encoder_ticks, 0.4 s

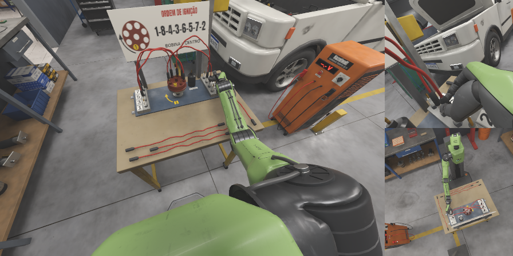R joints 35 19 66 -36 85, 759 -358 106, 79 33 -51, 41 -91 6, 2, tips 17 34 124, 17 58 125, 7 45 63, -10 43 56. Torso joints 676. Base. Head -18 56. Camera 115 -22 600, 53 -17 -83, -31 -95 0
2446,2270,2802,1640,3010,2,17,34,124,17,58,125,7,45,63,-10,43,56,676,0,0,2048,1842,2685

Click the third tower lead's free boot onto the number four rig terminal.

2449,2270,2802,1626,3008,4,17,32,124,17,59,125,7,45,63,-10,43,56,676,0,0,2048,1843,2685
